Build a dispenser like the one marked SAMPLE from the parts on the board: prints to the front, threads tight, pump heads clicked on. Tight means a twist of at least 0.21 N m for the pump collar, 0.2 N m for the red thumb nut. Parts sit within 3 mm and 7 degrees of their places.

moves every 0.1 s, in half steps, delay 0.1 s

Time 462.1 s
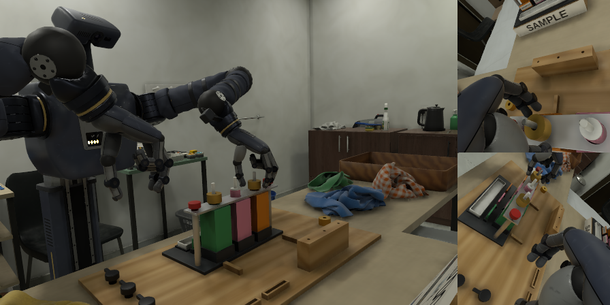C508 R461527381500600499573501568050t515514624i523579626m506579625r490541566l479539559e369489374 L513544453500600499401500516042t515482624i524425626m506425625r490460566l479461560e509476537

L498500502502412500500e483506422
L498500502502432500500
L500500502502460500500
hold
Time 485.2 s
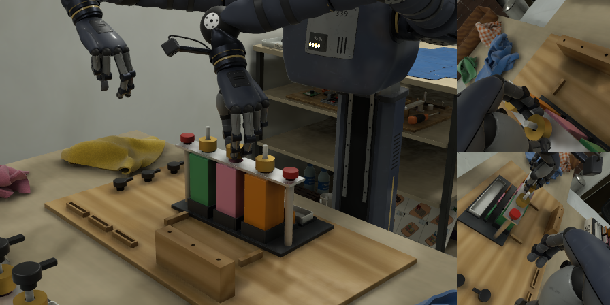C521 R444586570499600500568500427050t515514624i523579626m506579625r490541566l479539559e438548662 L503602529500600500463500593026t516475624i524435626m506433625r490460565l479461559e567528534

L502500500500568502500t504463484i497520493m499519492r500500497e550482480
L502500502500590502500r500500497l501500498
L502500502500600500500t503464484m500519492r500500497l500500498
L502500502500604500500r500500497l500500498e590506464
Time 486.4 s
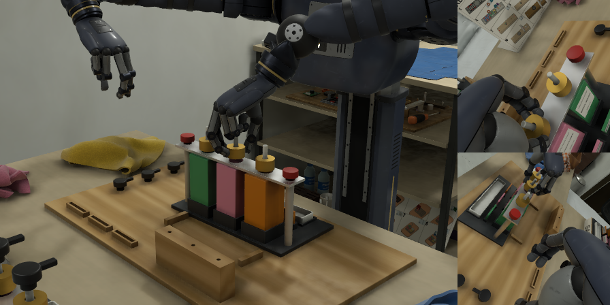C521 R444586570499600500568500427050t515514624i523579626m506579625r490541566l479539559e438548662 L503602530501600500599499514023t516473624i523436625m505434625r490459557l478459552e603531521

L502500500500572502500e506612478
L502500500500578500500e486610486
L502500498500588500500
L500502500500598500500
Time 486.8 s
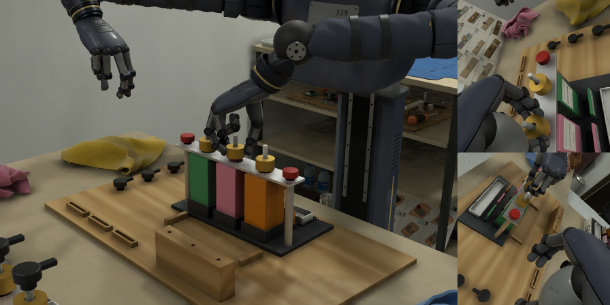C521 R444586569499600500568500427050t515514624i523579626m506579625r490541566l479539559e438548662 L504602530500600500593500463023t516473624i523436625m505434625r490458556l478458551e604550518

L500500500500602500500
L500500500500602500500t501464484r499499499e406512520
L500500500500590500500
Re500502498 L500500500500572500500e426490524
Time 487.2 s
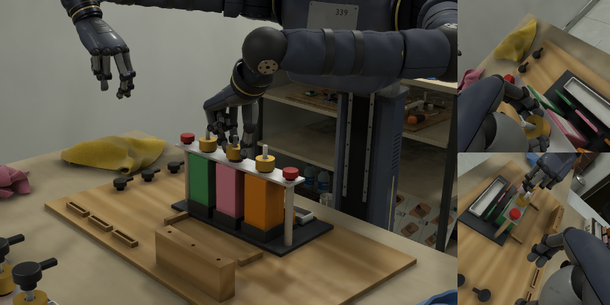C521 R444586570499600500568501427050t515514624i523579626m506579625r490541566l479539559e438548662 L504602530500600501545501411023t516473624i523436625m505434625r490458556l478458551e588558520

L498500502500546500500
hold
hold
L500500500500500500500
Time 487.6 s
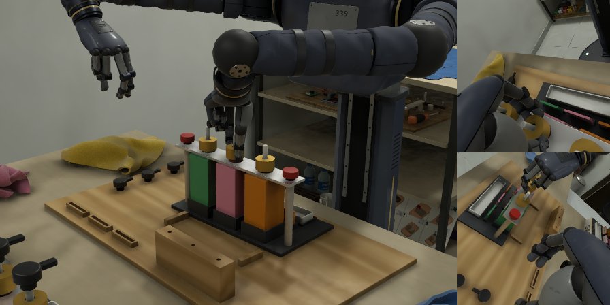C521 R444586569499600500568500427050t515514624i523579626m506579625r490541566l479539559e438548662 L504603529500600502511502401023t515473624i523437625m505434625r490457556l478458551e578557523

hold
hold
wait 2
L500500500500500500500
hold
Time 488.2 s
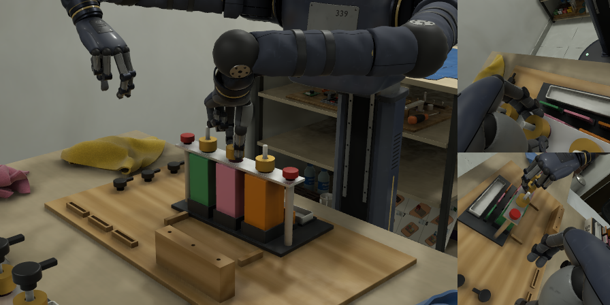C521 R444586570499600500568500427050t515514624i523579626m506579625r490541566l479539559e438548662 L504603529500600502511502401023t514473624i523437625m505434625r490457555l478458551e578557523

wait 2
L498500502498496500500t501477492i499512496m500512495
L498500502496490500500t500496499i500502499m500502499
L498500502498476500500t500501500i500499500m500499500
L498500502500458498500t500502500i499497500m500497500
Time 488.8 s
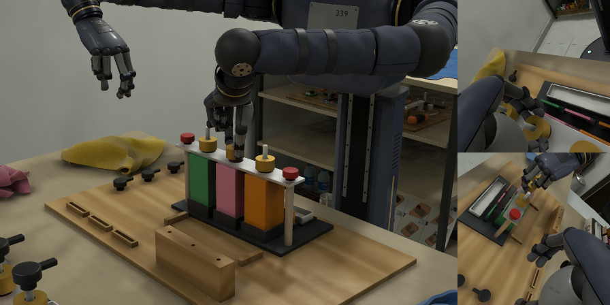C521 R444586570499600500568500427050t515514624i523579626m506579625r490541566l479539559e438548662 L504603529500600500516500401026t514475624i524436625m505433625r490457556l478458551e579557523

L498500502500430498500t500502500i499496500m500496500
L500500502500408500500t501504500i499493500m500494500r500501501l500501501e590490476
L502498500500398502500t501507500i500490500m501494500r500501502l501503503
L502498500500398502500t501505500i500493500r500500505l501503504e580468488
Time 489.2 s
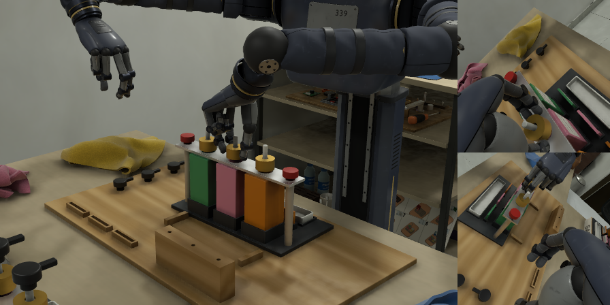C521 R444586569500600500568500427050t515514624i523579626m506579625r490541566l479539559e438548662 L503603530501600500565500424036t514479624i523430625m505427625r490458556l478459551e592556519

L500500502500408500500t501502500r500501504l501501505e560450496
L498498502500418500500r500501507
L498498502500422500500t500499500l500500502e522440506
L500500500500424502500r500501503l500500502
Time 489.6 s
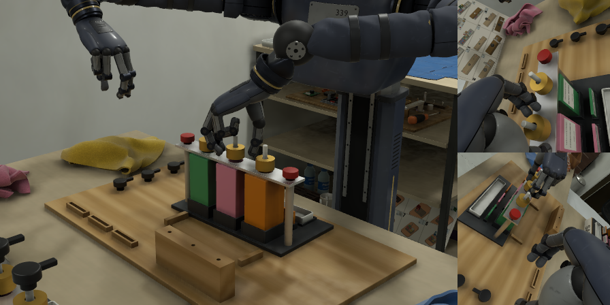C521 R444586570499600500568500427050t515514624i523579626m506579625r490541566l479539559e438548662 L503603530501600500596499473043t515483624i523424625m506425625r490459562l478461556e605547518

L500500500500426502500i501500500r500500502e492442512
L500500502500424500500r500500501l501500502
L498498500500420500500
L498500500500416500500
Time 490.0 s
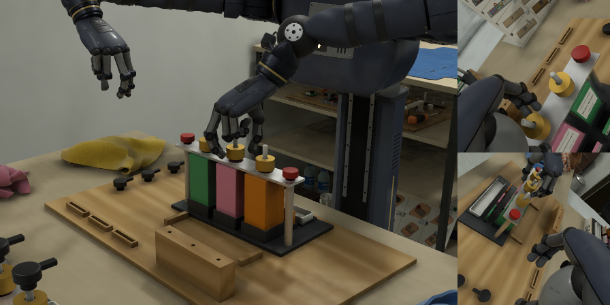C521 R444586570499600500568500427050t515514624i523579626m506579625r490541566l479539559e438548662 L504603530500600500596500527042t515482624i524424625m506425625r490460566l478461558e604536520

L498500498500408498500e434478516
L498498498500400498500
L498498498500394498500e408482528
L498500500500394498500
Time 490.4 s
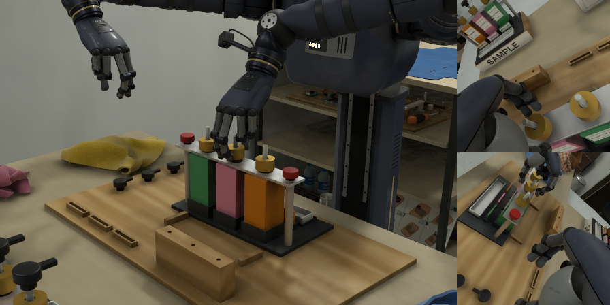C521 R444586570499600500568501427050t515514624i523579626m506579625r490541566l479539559e438548662 L503602529500600501551499586042t515482624i524424625m506425625r490460566l479461559e592532523

L500500500498396498500
L500502500500398498500e416512534
L500500500500414498500
L502500502500436498500
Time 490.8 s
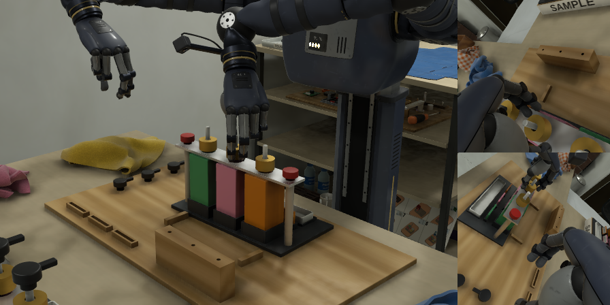C521 R444586570499600500568501427050t515514624i523579626m506579625r490541566l479539559e438548662 L503602529499600500480500598042t515482624i524424625m506425625r490460566l479461559e574532529

L502500502502464498500
hold
hold
hold
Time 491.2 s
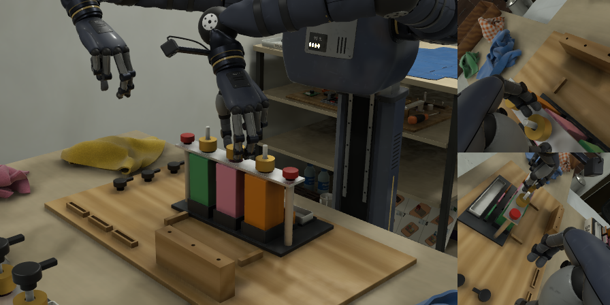C521 R444586570499600500568500427050t515514624i523579626m506579625r490541566l479539559e438548662 L503602529500600500458499591042t515482624i524424625m506425625r490460566l479461559e568534532

L500502502500502500500t500496500i500504500m500504500
L500502502500504500500i500505500
L500500500500504500500t500496500i500505500m500505500
L502500498500504500500t500496500i500505500m500505500
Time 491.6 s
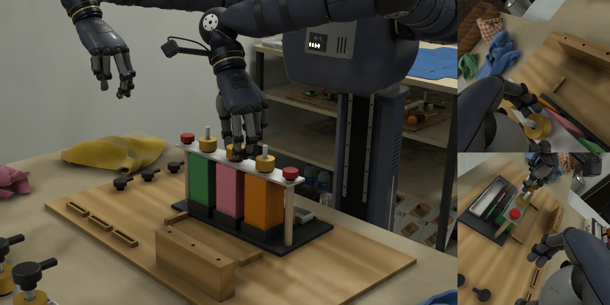C521 R444586570499600500568500427050t515514624i523579626m506579625r490541566l479539559e438548662 L503603529500600501460499592035t515479624i524428625m506428625r490460566l479461559e568534532

L502500500500504500500i500505500m500505500
L500500500500506500500t500497500i500505500m500505500
L500498500500506500500t500496500i500506500m501500500
L500500500500508500500t500494499i499504499m500503499
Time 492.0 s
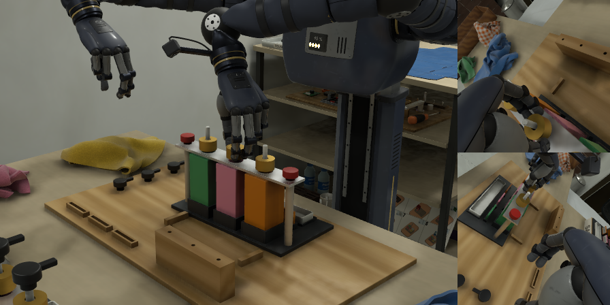C521 R444586570499600500568500427050t515514624i523579626m506579625r490541566l479539559e438548662 L503603529500600501463499593028t515476624i524434626m506432626r490460566l479461559e568534532

L500500502500522500500t502480494i498510497m500510496r500500498l500500498e510488498
L500500502500542500500t503473490i498513495m499514494r500500497
L500500502500568500500t502474491r500500497l501500497
L500500502500588500500t502474491i498515495m500514495r500500497
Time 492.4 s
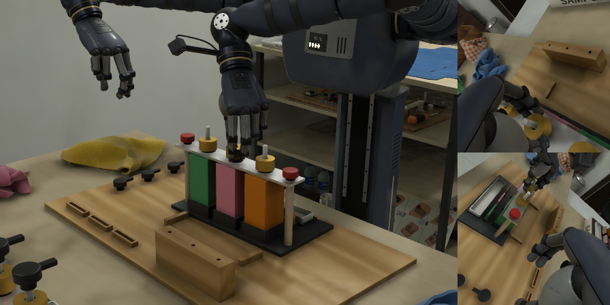C521 R444586570500600500568500427050t515514624i523579626m506579625r490541566l479539559e438548662 L503603529500600500485500599024t516473624i524434625m506433625r490460564l479461557e571532531

L502498502500598502500r500500497l501499498e582490470
L502498502502600502500r500500497l500500498
L500500502502602500500t502471489i497516495m499516494r500500497l500500498
L500500502500600500500t503467487i496518494m499518493l500500498e582518476
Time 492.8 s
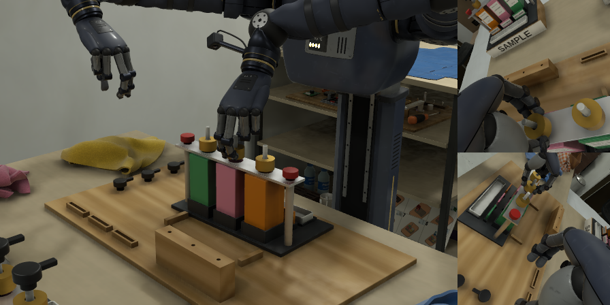C521 R444586569499600500568500427050t515514624i523579626m506579625r490541566l479539559e438548662 L503603529500600500546500589024t516473624i525435625m507433625r490460561l479460555e587531524

L502500502500592502500t504463484i496519493m499519492r500499497l500499498
L502500502502586502500l500499498e552506492
L502500502502580502500i497520493
L500498500500574502500t504464484r500499499l500499499
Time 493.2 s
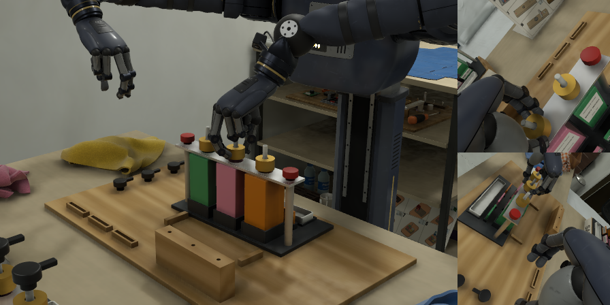C521 R444586570499600500568500427050t515514624i523579626m506579625r490541566l479539559e438548662 L503603530501600500592499539023t515473624i523435625m505434625r490459557l478460552e602534521

L500498500500570500500
L500498502500572500500t503467487i498518494m500517493r500499499l500499499e506568486
L500498502500576500500t502474491i498514495m501513495r499499499e494594486
Re500500500 L502500500500580500500t502470489i498516495m501515494r499499499e478600492
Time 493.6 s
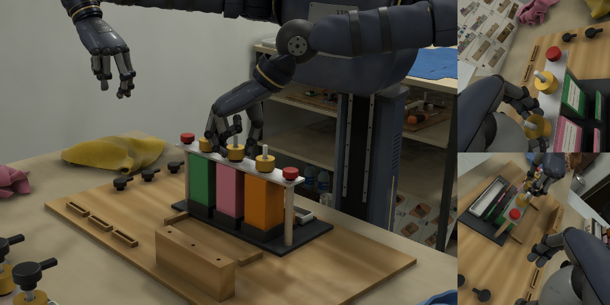C521 R444586570499600500568500427050t515514624i523579626m506579625r490541566l479539559e438548662 L503603530500600500599500488023t515473624i524435625m505434625r490458556l478458551e605542519

L502500500500588500500t502471489i498515495m500514494
L502500500500596500500t502474491i498514496m500513495
L500500500500600500500t502472490i497515495m499514494
L500500500500600500500t503468488i497517494m500516493
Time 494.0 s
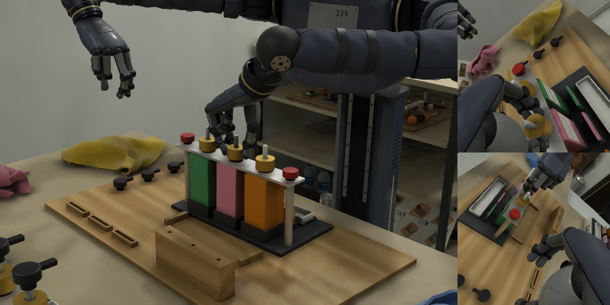C521 R444586570499600500568501427050t515514624i523579626m506579625r490541566l479539559e438548662 L504603530500600500566500425024t515473624i524435626m506434625r489457556l478458550e597558518

L500498500500584500500t503465485i497519493m500518492
L500498502500564500500t503463484i497520492m500519491e434482520
L502498502500536500500
L502498500t504463484i496519493
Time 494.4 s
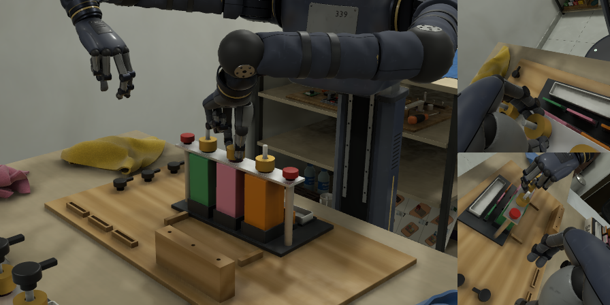C521 R444586569499600500568501427050t515514624i523579626m506579625r490541566l479539559e438548662 L504603530500600501520501402023t515473624i525436625m507434625r489457556l478458550e581559522

Lt504466486i496517494m499517492
Lt504470489i497515495m499516494r500499500
Lt503474491i498513496m499514495
hold
L500498500498498500500t502486496i498507498m500507497
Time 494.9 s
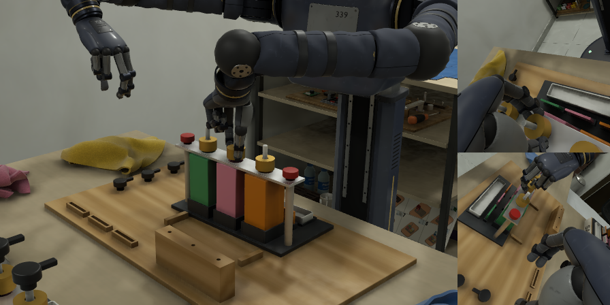C521 R444586570499600500568500427050t515514624i523579626m506579625r490541566l479539559e438548662 L504603530500600501515501401024t514473624i524435626m506434626r490457556l478458550e579558523

L500498500498494500500t499500500i499500500m500501500r500501500
L500498500500484500500t500501500i500499500m500499500
L502500502500468500500t500502500i500497500m500497500
L502500502500444500500t500502500i500496500m500496500
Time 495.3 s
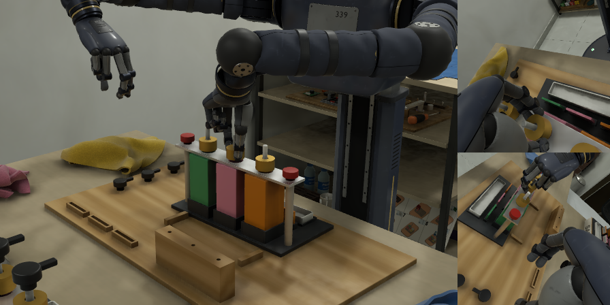C521 R444586570499600500568500427050t515514624i523579626m506579625r490541566l479539559e438548662 L504603530500600500520500402028t514476624i524434626m506432626r490458556l478458550e581558522

L502500500500420500500t501506500i500492500m500493500r500501502l500501501e576492478
L500500500500404500500t501507500i500493500r500503503l501502505
L500500502500398500500t501504500r500501506l501501504
L500500502500404502500r500501504l501502504e568464492
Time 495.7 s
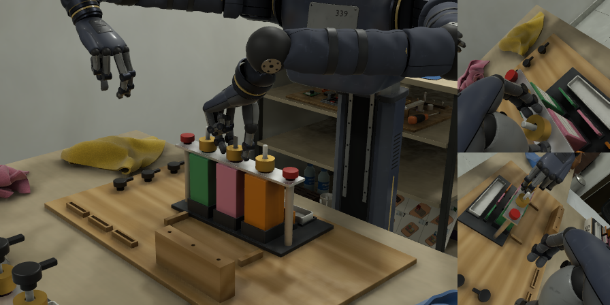C521 R444586569499600500568500427050t515514624i523579626m506579625r490541566l479539559e438548662 L504603530501600500567499426040t514481624i524426626m506426626r490459558l478459552e595556519

L498498502500414502500t500499500l500501504e550446498
L498498502500420502500r500500502l500501504
L500500502500424500500r500500502
L498498500500426500500r500500502e500446508
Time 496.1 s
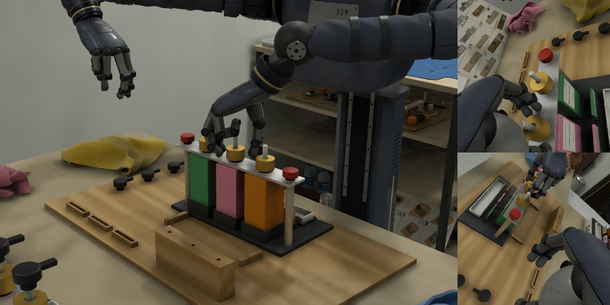C521 R444586570499600500568501427050t515514624i523579626m506579625r490541566l479539559e438548662 L503603530500600500598500482042t515482624i524425626m506425626r490460562l478461558e606547518

L498500500500426500500r500500502l501500501
L500500500500422500500r500500502e472464510
L498500500500416500500
L498500500500410500500
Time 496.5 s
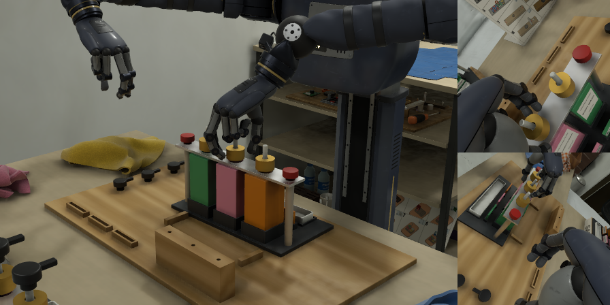C521 R444586570499600500568500427050t515514624i523579626m506579625r490541566l479539559e438548662 L503603530500600500593499536042t515482624i524425626m506425626r490460565l479461560e603538519

L498500500500402500500e426484516
L498500498500398500500
L498498498498398498500e408490528
L500500500500398498500e406494534
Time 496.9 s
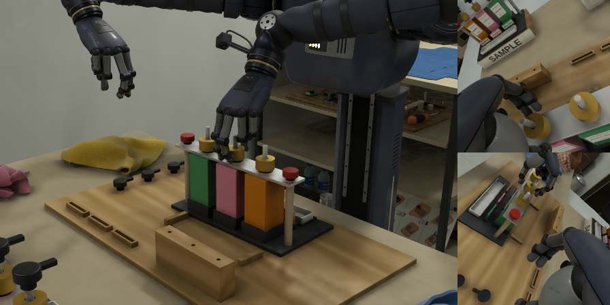C521 R444586570499600500568501427050t515514624i523579626m506579625r490541566l479539559e438548662 L503603529499600501548500588042t515482624i524425626m506425626r490460566l479461560e589535523

L500500500500398498500
L500500500500410498500
L500500502500428498500
L502500502502456498500
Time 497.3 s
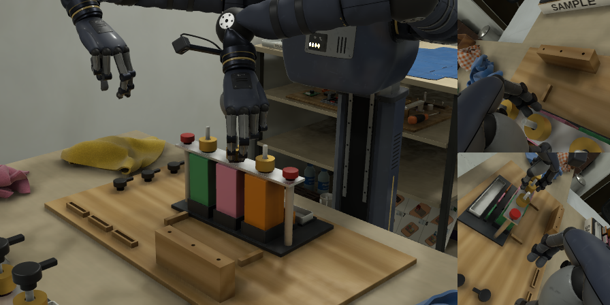C521 R444586570499600500568500427050t515514624i523579626m506579625r490541566l479539559e438548662 L503603529499600500480500598042t515482624i524425626m506425626r490460566l479461560e572536529

L502502502502482498500
hold
hold
L500498500500502500500t500498500i500503499m500503499
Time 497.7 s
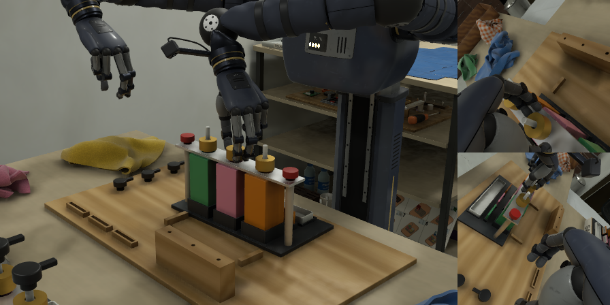C521 R444586570499600500568500427050t515514624i523579626m506579625r490541566l479539559e438548662 L503603529500600500460500592042t515482624i524425626m506425626r490460566l479461560e568538531

L500498498500504500500t500495500i500506499m500506499
L500498498500506500500i500505500e504492500
L502500500500506500500t500496500i500504500m500505500e504492500
L500500500500504500500t500496500i500504500m500504500
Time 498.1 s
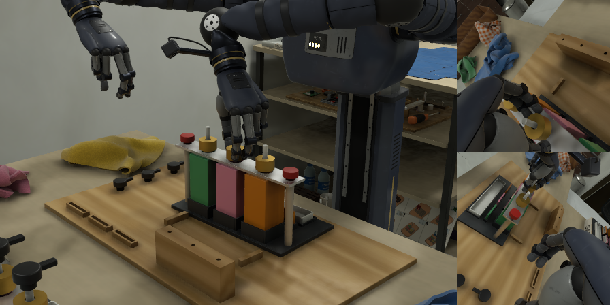C521 R444586570499600500568500427050t515514624i523579626m506579625r490541566l479539559e438548662 L503603529500600500463500593033t515478624i524430625m506430625r490460566l479461560e569537531

L500500500500504500500t500496500i500505500m500504500
L500500500500506500500t500499500m500499500
L500500500500508500500t501493498i499503499m500503499
L500500502500522500500t502478493i498509497m500510496r500499498l500500498
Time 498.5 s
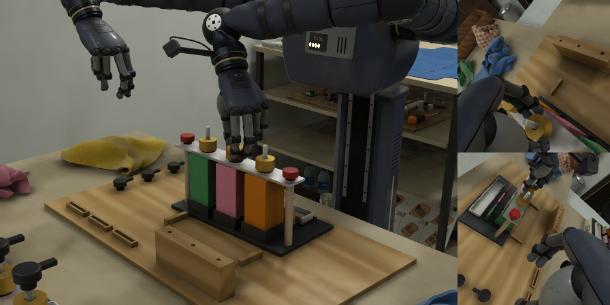C521 R444586570499600500568500427050t515514624i523579626m506579625r490541566l479539559e438548662 L503603529500600500466500594028t515476625i524433626m506432625r490460566l479461560e569536530

L500500502500540500500t504467488i497515495m499516494r500500497l501500497
L502500500500562500500i498516495m499516494r500500497
L502500500500576502500t503468488i498517494m499517493r500500497l501499497e560488476
L502500502500584502500t502468487i498518494r500500497
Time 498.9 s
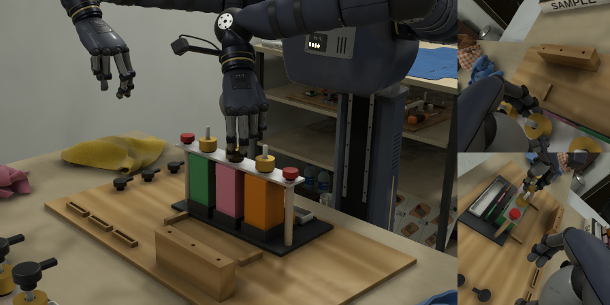C521 R444586570500600500568500427050t515514624i523579626m506579625r490541566l479539559e438548662 L503603529501600500487500599024t516473624i524433625m506434625r490460563l479461557e575535528

L500500502502586500500t502466486i497518494m500517493r500500497l500500498
L500500502502586500500t502464484m501518492r500499497l500500498e578504476
L500500502500582502500l500500498
L500500502500574502500r500499498l500499498
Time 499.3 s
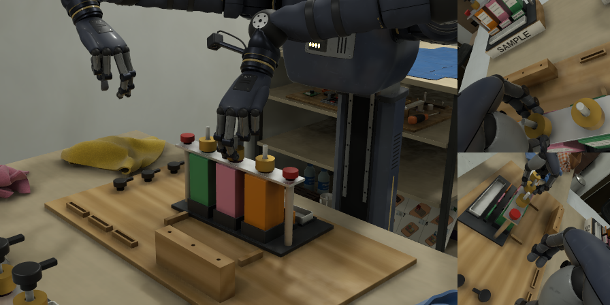C521 R444586569499600500568500427050t515514624i523579626m506579625r490541566l479539559e438548662 L503603529501600500553499585023t516472624i524434625m505434625r490460559l479461554e590535522

L500500502500562500500
L500500502500552500500t502465485i497519494r500499498l500499499e536506494
L500500502502546500500
L500500502502544500500
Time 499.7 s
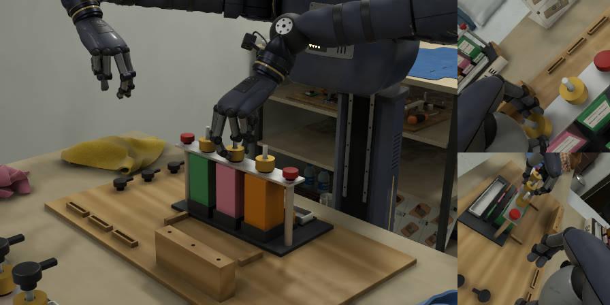C521 R444586569499600500568500427050t515514624i523579626m506579625r490541566l479539559e438548662 L503603529500600499584500555024t516472624i524434625m506434625r490459557l479460552e601537520

L500500502500544500500r499499499l500499499
L500500502500544502500
L500500502502544500500
L500500502502544500500
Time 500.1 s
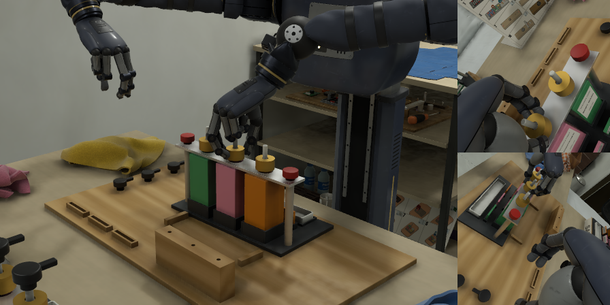C521 R444586569499600500568500427050t515514624i523579626m506579625r490541566l479539559e438548662 L503603529500600500598500521023t515473624i525435625m506434625r490457556l478458551e605539519

L500500504500546500500e504518496
L500500504500546500500
L500500506500546500500
L502500506500546500500t496464484m500516493
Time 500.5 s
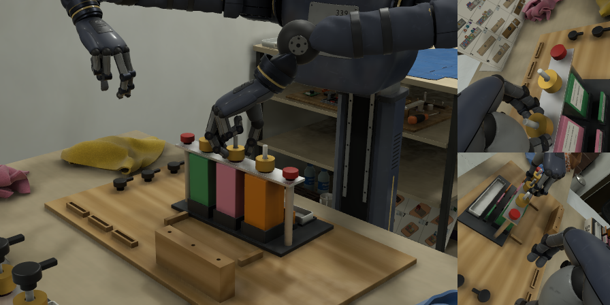C521 R444586569499600500568500427050t515514624i523579626m506579625r490541566l479539559e438548662 L503603529500600500599500489023t520473624i524434625m506435625r490457556l478458551e606543518

L502500508500546498500
L502500508500548498500t491464484i497519493
L504500510502546498500
L504500510502530498500e484508502
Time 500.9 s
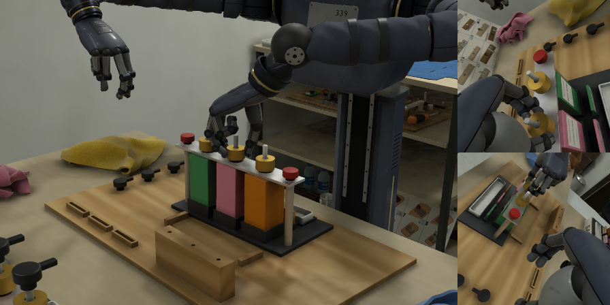C521 R444586569499600500568501427050t515514624i523579626m506579625r490541566l479539559e438548662 L503603528499600499591500459023t524473624i524433626m506437625r490457556l478458551e603550518

Lt488464484i498521492m500513493e490500500
Lt486464484
hold
L502498502500500500500t485464484i497520493
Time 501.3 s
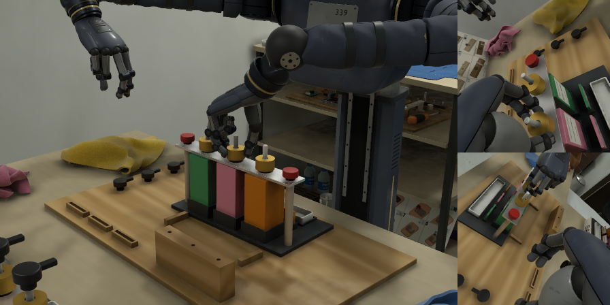C521 R444586569500600500568500427050t515514624i523579626m506579625r490541566l479539559e438547662 L503603529499600500586501449022t525473624i524433625m505438624r490457556l478458551e602551518

hold
hold
hold
L500500500500500500500
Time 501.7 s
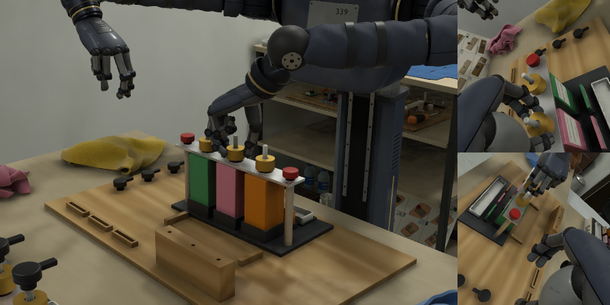C521 R444586570499600500568500427050t515514624i523579626m506579625r490541566l479539559e438548662 L503603529499600500587501451022t523472624i524433625m504437624r490457556l478458551e602551518

hold
hold
hold
R500502500 Lt488466485i497519493
R500518500 L502498506500502498500t495483495i499509497m501507497
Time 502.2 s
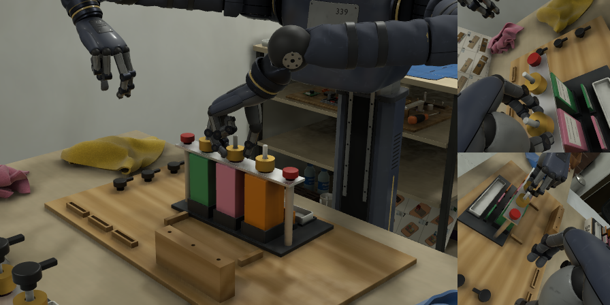C521 R444586570499600500568500427050t515514624i523579626m506579625r490541566l479539559e438548662 L503603528499600500588501452022t523472624i524433625m504437624r490457556l478458551e602551518

R500538500 L504498510500494498500t500501500i501500500m500499500
R500562502 L502498510502486498500t500502500i500499500m500498500
R500578502 L502498508502484498500t499502500i500497500m500497500
R500588502e500528502 L502496504500486500500t500502500i500496500m500497500
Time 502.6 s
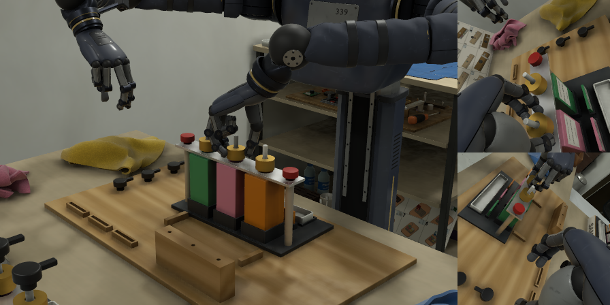C521 R444593569499600500568501427050t515514624i523579626m506579625r490541566l479539559e437551662 L503603529500600500590500457027t523475624i525432625m504435625r490457556l478458551e603550518

R500588500 L500494500498490500500t498508500i500492500m500491500r500501502l500501502
R500588500 L500488498500494500500t495507500i499495500m501491500r500501504l501502503
R500588500 L502478498t494505500i499498500m502494500r501503505l501502506
R500578500 L508462496t495501500r500501506l500500504
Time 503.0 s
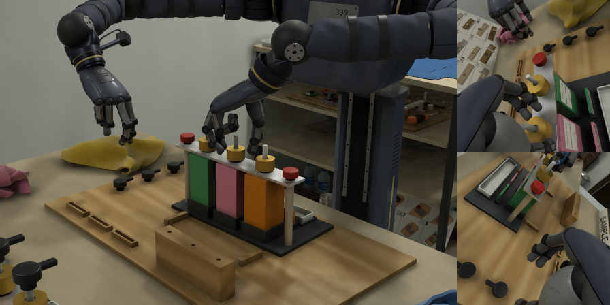C521 R444612570500600500568500427050t515514624i523579626m506579625r490541566l479539559e437558662 L503602530500600500593500464041t521481624i524424625m504426625r490458558l478459553e604548518

R500564500 L518450492l500500503e518474502
R500546502 L542444482500498500500r500499503l500500502e540472502
R502532502 L564446474r500500502e562476504
R502514500 L578454466500496500500t499500500r500500502e576488506
